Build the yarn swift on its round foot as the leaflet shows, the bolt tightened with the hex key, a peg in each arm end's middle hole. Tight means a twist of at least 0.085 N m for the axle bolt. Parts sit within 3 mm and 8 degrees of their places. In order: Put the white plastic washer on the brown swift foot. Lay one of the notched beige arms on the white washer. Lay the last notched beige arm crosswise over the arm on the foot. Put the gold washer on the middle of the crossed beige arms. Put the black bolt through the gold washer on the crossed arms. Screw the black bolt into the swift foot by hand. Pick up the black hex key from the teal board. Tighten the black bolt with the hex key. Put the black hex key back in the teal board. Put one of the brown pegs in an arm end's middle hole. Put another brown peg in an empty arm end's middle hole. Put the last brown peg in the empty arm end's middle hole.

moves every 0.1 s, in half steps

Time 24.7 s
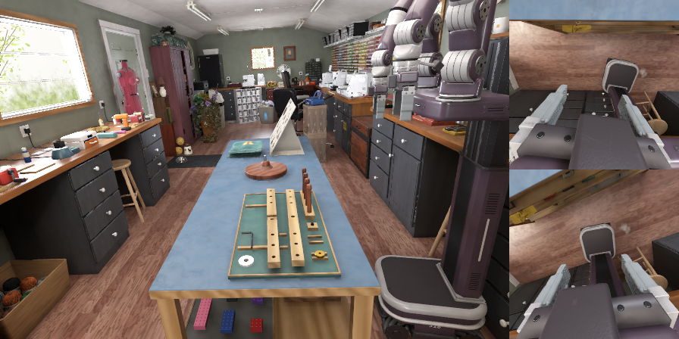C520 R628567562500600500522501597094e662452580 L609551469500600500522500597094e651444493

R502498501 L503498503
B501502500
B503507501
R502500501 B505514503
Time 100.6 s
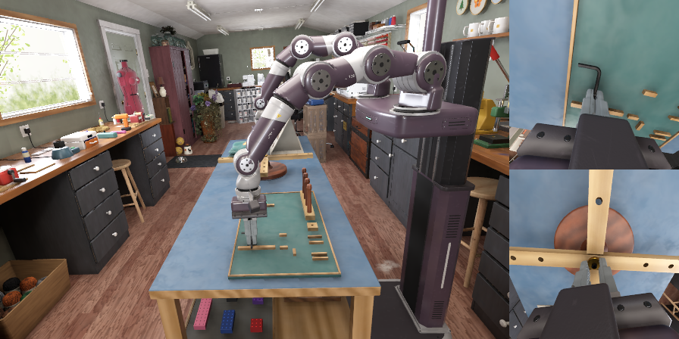C520 R503602568500600500405500470020e548492563 L489623422499600490600501501004e537517441

R503498500500384500500
R503500500498384499500
R502498501498386499500
R502498501500410500500
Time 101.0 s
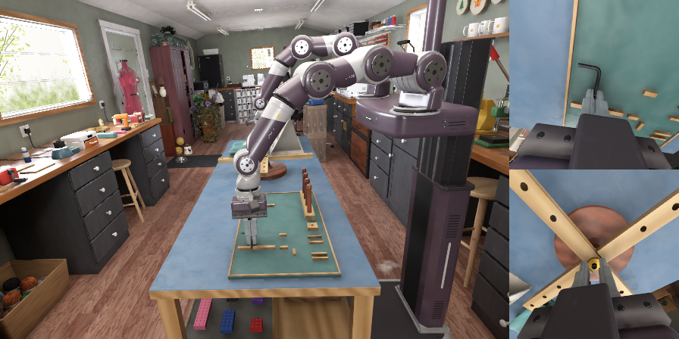C520 R503602568500600500457500410020e548492563 L489623422499600490600501501004e537517441

R502498501499454502500
hold
hold
hold
R503498500500500500480
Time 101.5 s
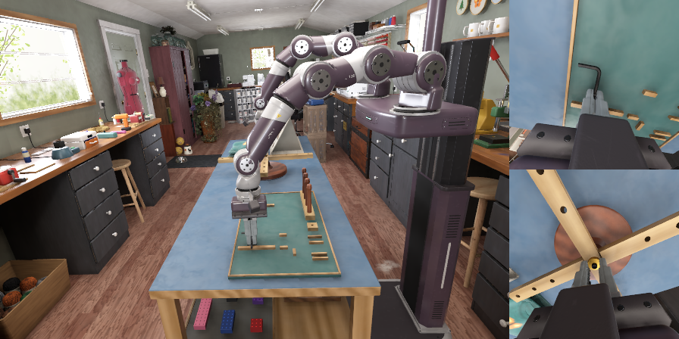C520 R503602568500600500467500405020e548492563 L489623422499600490600501501004e537517441

hold
hold
hold
R504498501500526500500 L503484503
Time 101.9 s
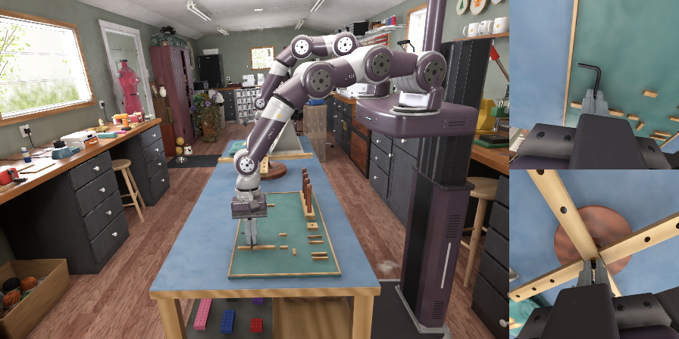C520 R503602568500600500468500405009e548492563 L489623422499600490600501501004e537517441

R504498501500570500500 L503458505
R504498501502602501500 L509430521503492505500
R504498501502612501500 L521412546511476512500
R504498501500616500500 L531402573521462515500
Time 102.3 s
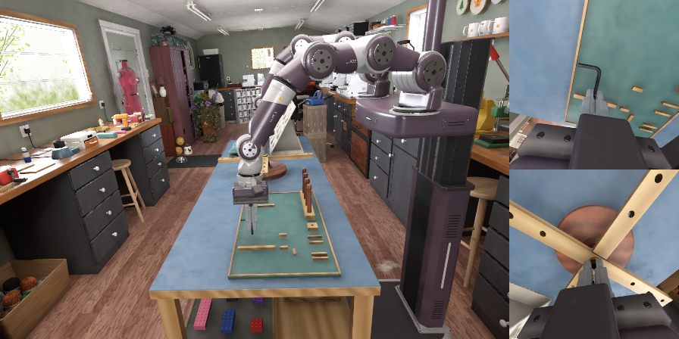C520 R503602568499600500418500442009e548492563 L491612426495600493599506508004e539503442

R504498501500616500500 L538402589527454515500
R503498500500614500500 L543412596531452513500
R503498500500616500500 L545422603535450511500
R503498500500616500500 L548432611540450505500
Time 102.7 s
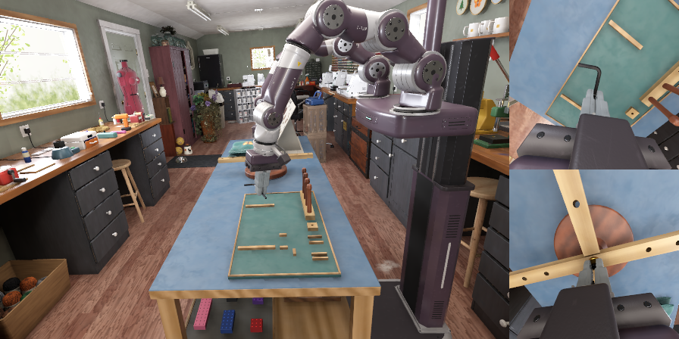C520 R503602568499600500403499523009e548492563 L498593446483598509589512543004e548480448

R503498500500614500500 L551446616543450499500
R503498500500614500500 L554462623545452493500
R502500501500616500500 L558478627546454489500
R502500501500616500500 L560490628547458482500
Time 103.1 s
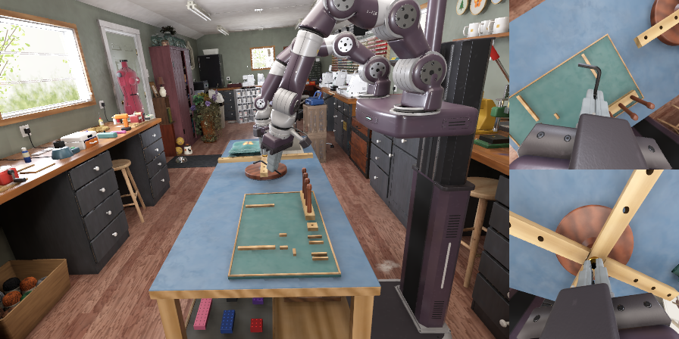C520 R503602568500600500451500587009e548493563 L509585471479593531569492572004e556472456

R502500501500616500500 L560496628547460474500
R502500501500616500500 L560500628545462468500
R502500501502616501500 L562502628543464461500
R502500501502614501500 L564504626540468455500
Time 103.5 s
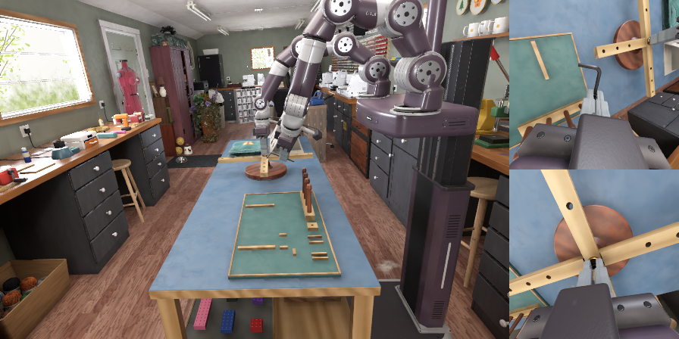C520 R503602568500600500532500595009e548493563 L521586497486584553541456580004e557474464

R502500501502616501500e500504500 L564506624537470450500e473530551
R502500501500616500500 L556506607531474450500
R502500501502614501500 L543506580522482461500
R502500501502616501500 L527504552515490476500
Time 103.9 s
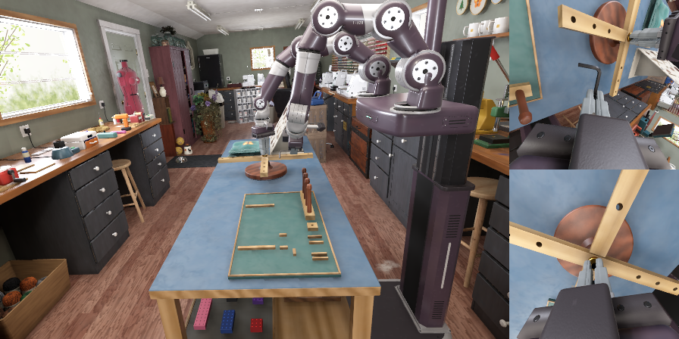C520 R503602568500600500592500540009e548493563 L531587519500573568508432573004e553480474

R502500501502616501500 L515500523507496488500
R503500503502616501500
R503500503502614501500
R503500503502616501500
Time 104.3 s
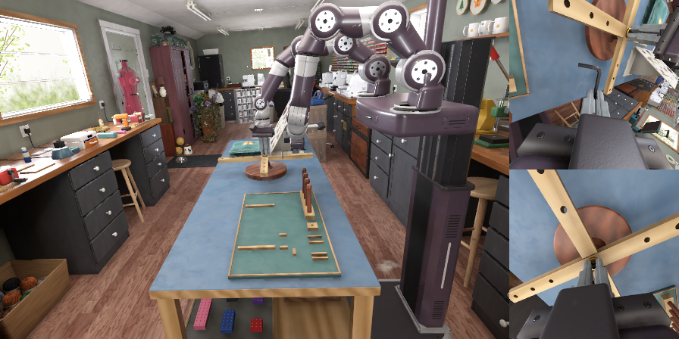C520 R503602568500600500591500459009e548493563 L533587521503571570504429571004e552481476

R503500503502616501500
R503500503502616501500
R503500503502616501500
R503500503502590501500
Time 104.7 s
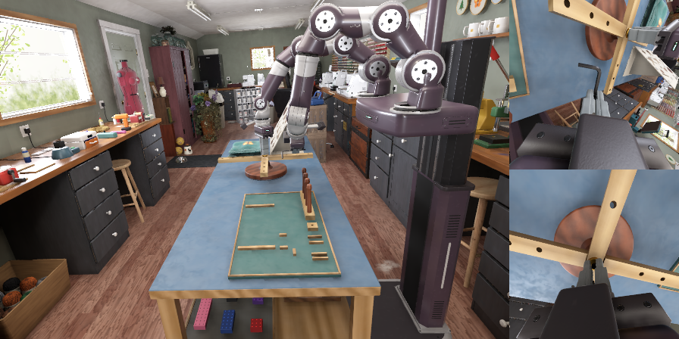C520 R503602568499600500530500405009e548493563 L533587521503571570504429571004e552481476

R504500501500546500500
hold
hold
R504500501501498498515
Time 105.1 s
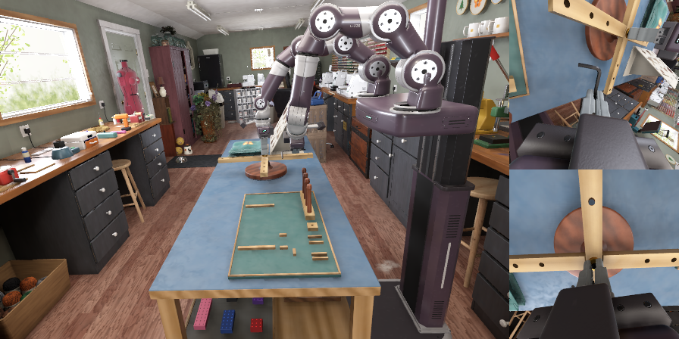C520 R503602568499600500510500401009e549493563 L533587521503571570504429571004e552481476

R504500501501498498511
hold
hold
R500496500500492500500
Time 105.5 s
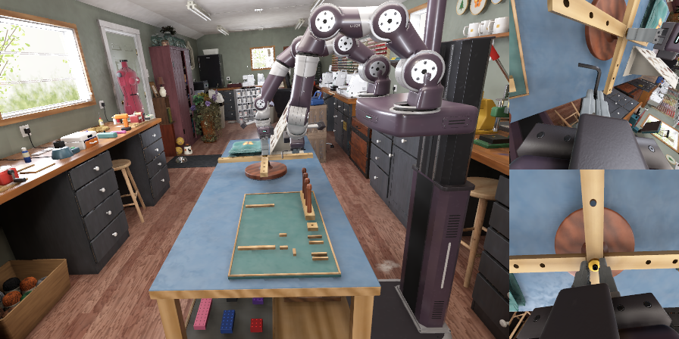C520 R503603568500600500511500401020e548493563 L533587522503571570504430571004e552481476

R501496498500454500500
R501498498500412500500
R503498500499390502500
R503498500499386502500
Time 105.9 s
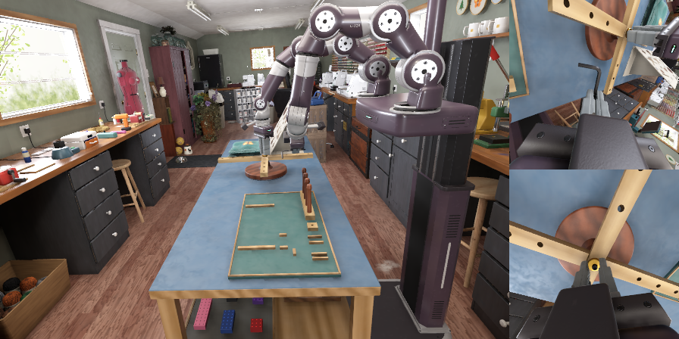C520 R503603568500600500559500419020e548493563 L533587522503571570504430571004e552481476

R503498500500384500500
R501498498500384500500
R501498498500384500500
R501498498500384500500
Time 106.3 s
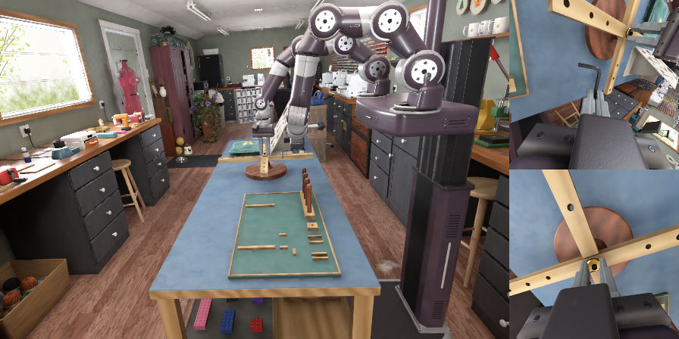C520 R503603568499600500599501490020e549493563 L533587522503571570504430571004e552481476

R503498500498386499500
R503498500498386499500
R503498500500386500500
R501498498500386500500
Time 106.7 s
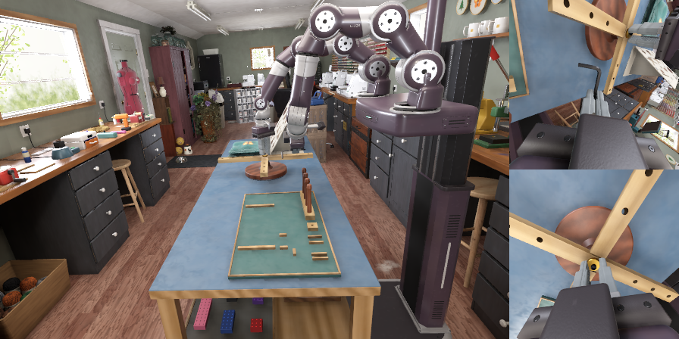C520 R503603568499600500575500566020e548493563 L533587522503571570504430571004e552481476

R501498498500384500500
R501498498500384500500
R503498500500384500500
R503498500500384500500
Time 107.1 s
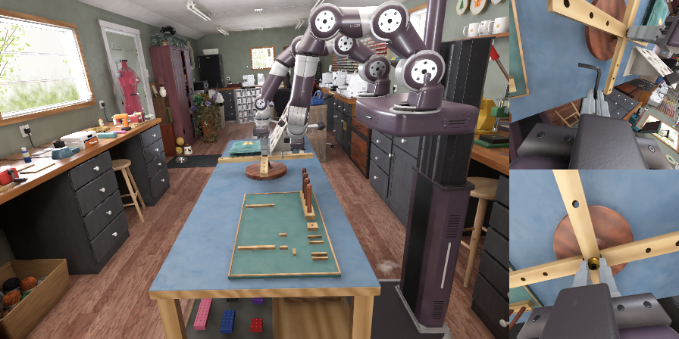C520 R503603568499600500501500600020e548493563 L533587522503571570504430571004e552481476

R503498500500384500500
R503498500500386500500
R501498498500384500500
R501498498500384500500
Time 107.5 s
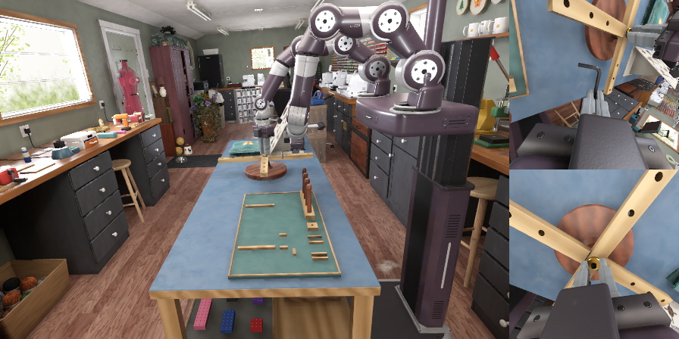C520 R503603568499600500427500568020e548493563 L533587522503571570504430571004e552481476

R501498498500386500500
R503498500500386500500
R503498500500386500500
R503498500500384500500
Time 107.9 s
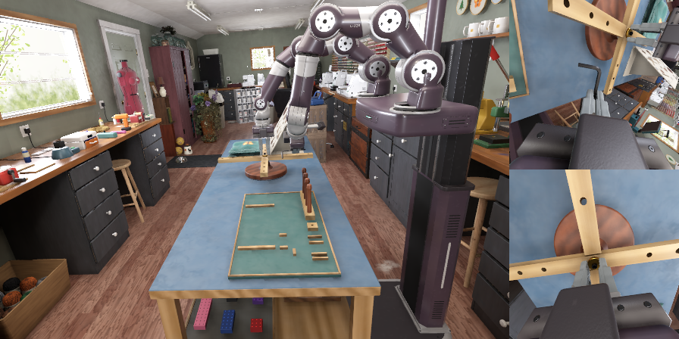C520 R503603568500600500400500492020e548493563 L533587522503571570504430571004e552481476

R501498498500384500500
R501498498500386500500
R503498500500386500500
R503498500500392500500
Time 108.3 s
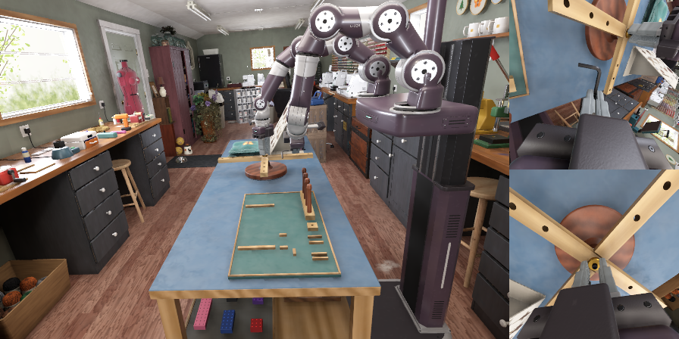C520 R503603568500600500439500421020e548493563 L533587522503571570504430571004e552481476

R503498500500432500500
R501498498500474500500
hold
hold
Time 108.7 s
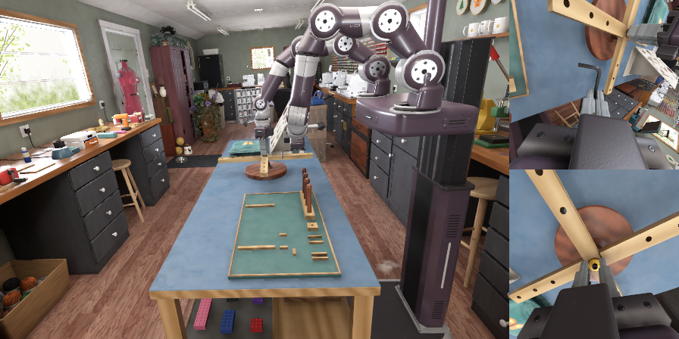C520 R503603568500600500466500406020e548493563 L533587522503571570504430571004e552481476

R503498500499500502480
hold
hold
hold
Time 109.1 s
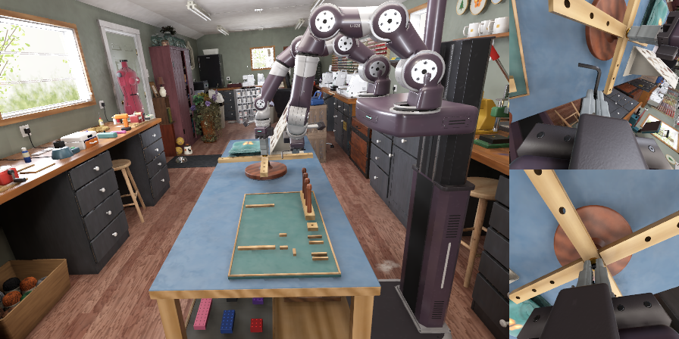C520 R503603568499600500466500406009e548493563 L533587521503571570504429571004e552481476

R503496500500508500500
R503496500500546500500
R503496500500588500500
R503496500503612500500
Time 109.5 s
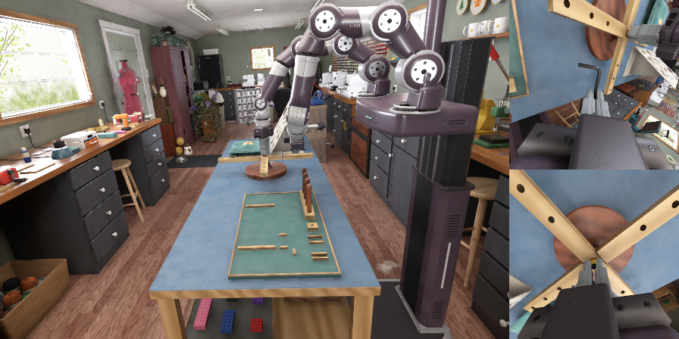C520 R503603568499600500438499421009e548493563 L533587522503571570504430571004e552481476

R503496500503614500500
R503496500500616500500
R503496500500616500500
R503496500500616500500
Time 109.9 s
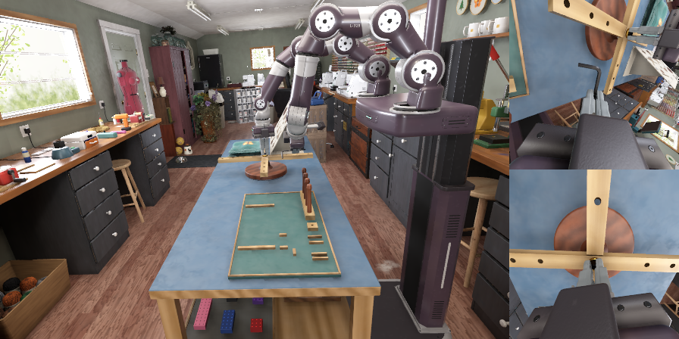C520 R503603568500600500400500493009e548493563 L533587522503571570504430571004e552481476

R503496500502614501500
R503496500502616501500
R503496500500616500500
R503496500500614500500
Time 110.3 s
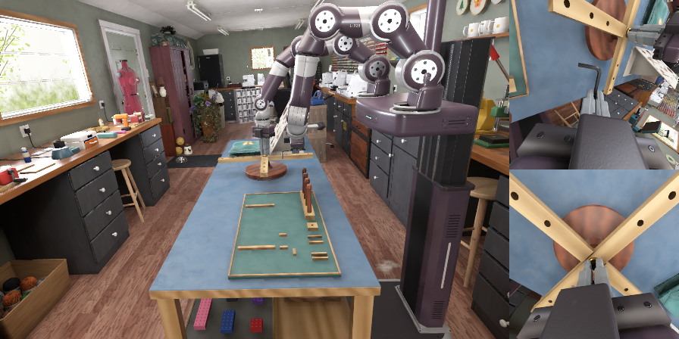C520 R503603568499600500427499569009e548493563 L533587522503571570504430571004e552481476

R503496500500614500500
R503496500500614500500
R503496500500616500500
R503496500502616501500
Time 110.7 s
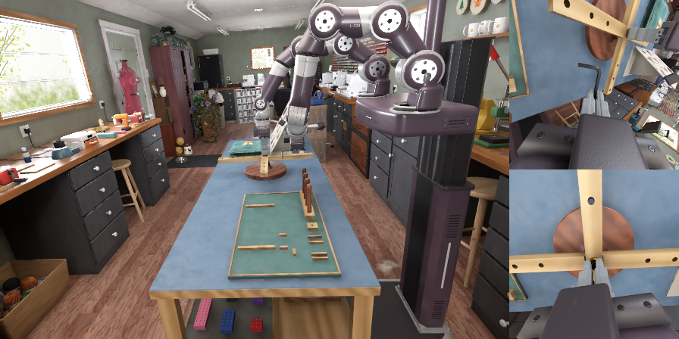C520 R503603568500600500501500600009e548493563 L533587522503571570504429571004e552481476

R503496500502616501500
R503496500500614500500
R503496500500614500500
R503498500500616500500
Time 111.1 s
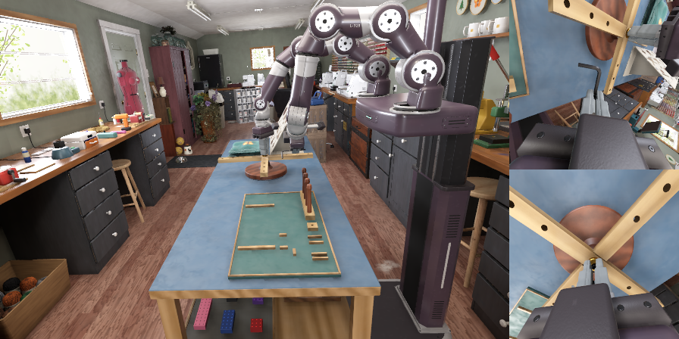C520 R503603568500600500575500567009e548493563 L533587522503571570504430571004e552481476

R503498500502616501500
R503498500502614501500
R503498500502614501500
R503498500500616500500
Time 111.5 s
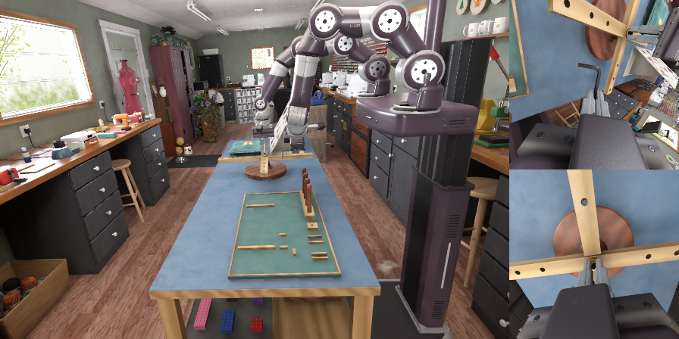C520 R503603568500600500599500490009e548493563 L533587522503571570504429571004e552481476

R503498500500616500500
R503498500502614501500
R503498500502616501500
R503498500502616501500
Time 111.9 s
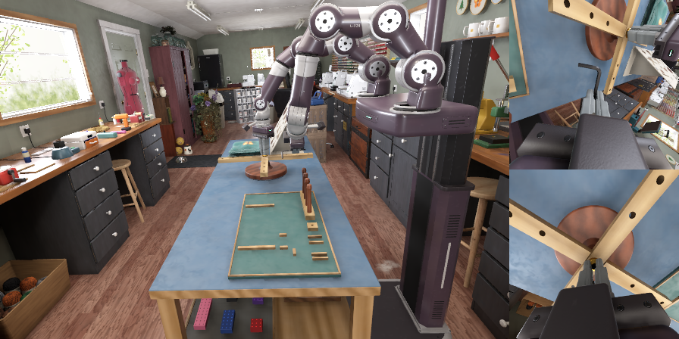C520 R503603568500600500559500419009e548493563 L533587522503571570504430571004e552481476

R503498500500608500500
R503498500500568500500
R503498500500526500500
hold
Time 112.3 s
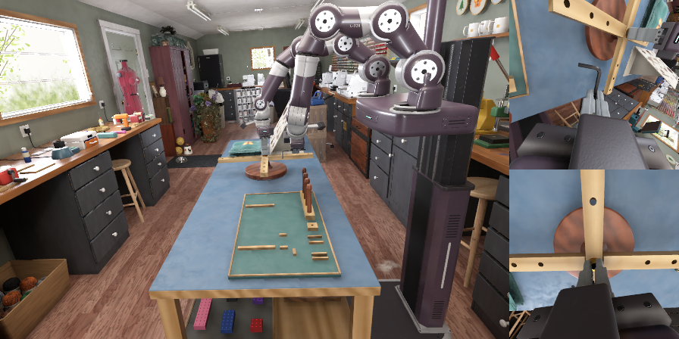C520 R503603568500600500512500401009e548493563 L533587522503571570504430571004e552481476

hold
R503498500502500501515
R503498500502500501511
hold
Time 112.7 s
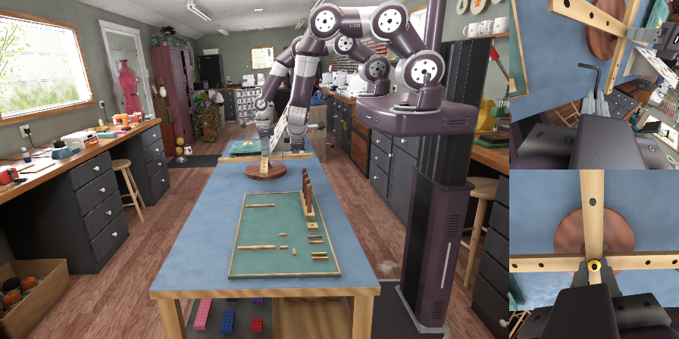C520 R503603568499600500511500401019e549493563 L533587522503571570504430571004e552481476

hold
R501498498500492500500
R501496498500456500500
R503496500500416500500
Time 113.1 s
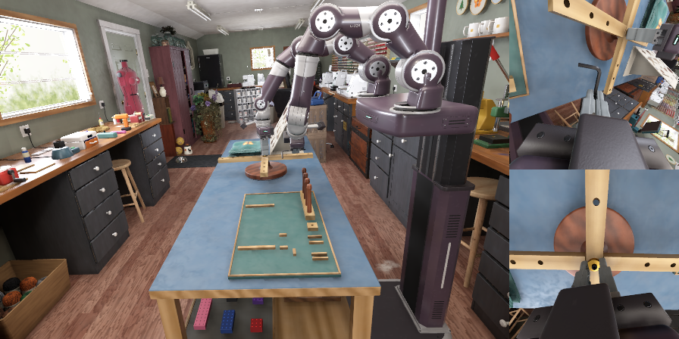C520 R503603568499600500523500403020e549493563 L533587522503571570504430571004e552481476

R503496500500396500500
R503498500500392500500
R501498498500392500500
R501498498498392499500
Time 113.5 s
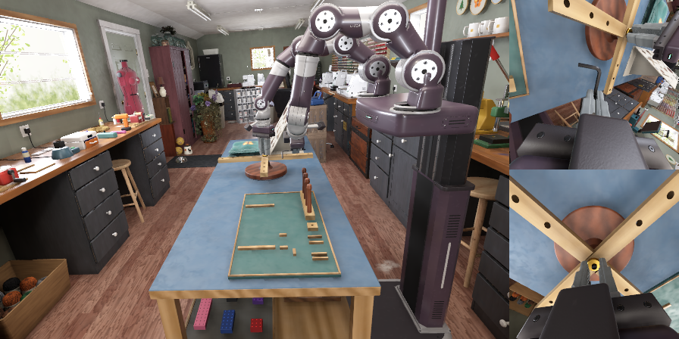C520 R503603568499600500584501446020e549493563 L533587522503571570504430571004e552481476

R501498498500392497500
R503498500500390500500
R503496500500390500500
R503496500500392500500
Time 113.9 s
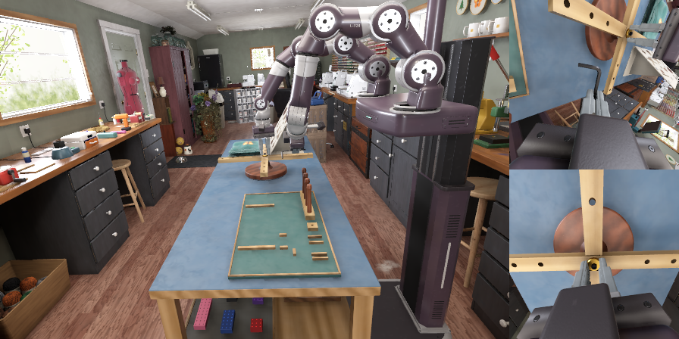C520 R503603568500600500598500521020e549493563 L533587522503571570504430571004e552481476

R501498498500392500500
R501498498498392499500
R503498500498392499500
R503498500500392500500
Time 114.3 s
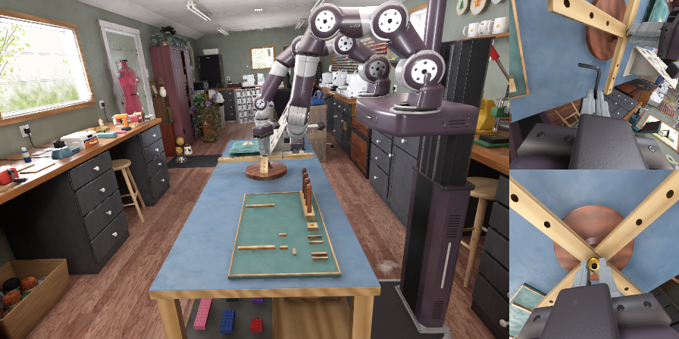C520 R503603568500600500554500584020e548493563 L533587522503571570504430571004e552481476

R503498500500392500500
R501498498500390500500
R501498498500390500500
R501498498500392500500
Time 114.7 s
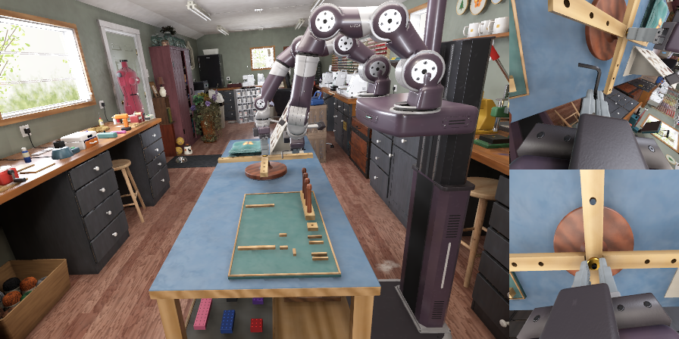C520 R503603568500600500479500598020e548493563 L533587522503571570504430571004e552481476

R503498500500394500500
R503498500500392500500
R503498500500392500500
R501498498500392500500
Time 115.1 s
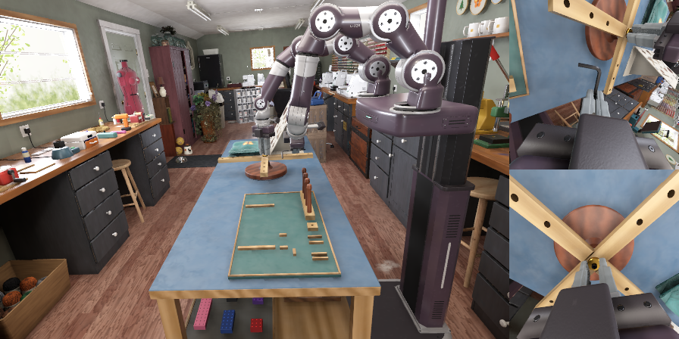C520 R503603568500600500416500554020e548493563 L533587522503571570504430571004e552481476

R501498498500392500500
R503498500500390500500
R503498500500392500500
R503498500500392500500
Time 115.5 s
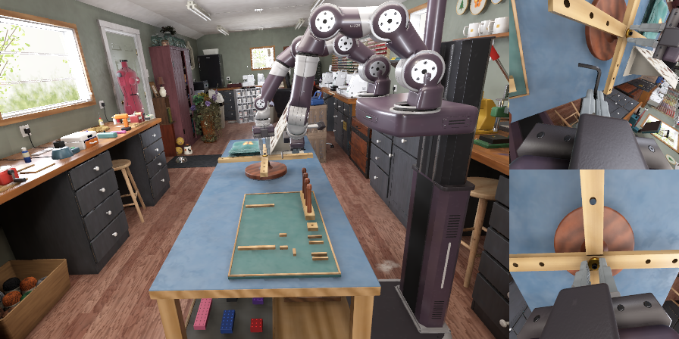C520 R503603568500600500402500479020e548493563 L533587522503571570504430571004e552481476

R501498498500392500500
R501498498500400500500
R501498498500436500500
R503498500500474500500
